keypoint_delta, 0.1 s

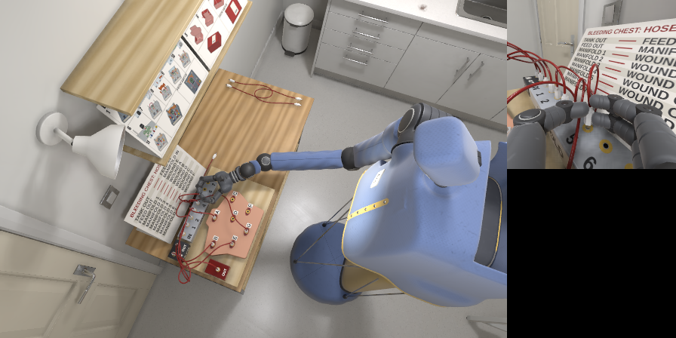R -273 1519 490, -90 19 -39, -41 -4 91, 1, tips 0 -15 161, 15 6 159, -15 11 161. Base. Camera 2438, 0 93 38, 100 0 0

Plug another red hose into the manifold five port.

R500500500498499504501500496t500510494i500496498m500491496 B500500500
